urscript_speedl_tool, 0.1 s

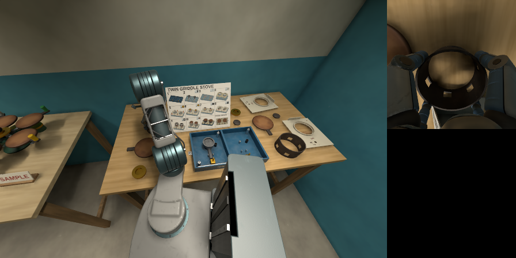R -265 651 642, 0 100 -1, 60 0 80, 135, tips 0 -77 158, 77 0 158, 0 77 158, -77 0 158. Base. Head -83 49. Camera 713, 0 75 66, 100 0 0

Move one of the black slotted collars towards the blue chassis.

speedl(in_tool([-0.103, -0.099, -0.109, -0.06, 0.04, 0.00]), a=5)
rq_move(64)
set_thumb([0.000, 0.000, 0.000])
set_index([0.000, 0.000, 0.000])
set_middle([0.000, 0.000, 0.000])
set_ring([0.000, 0.000, 0.000])
set_base([0.000, 0.000, 0.00])
set_head([0.00, 0.00])
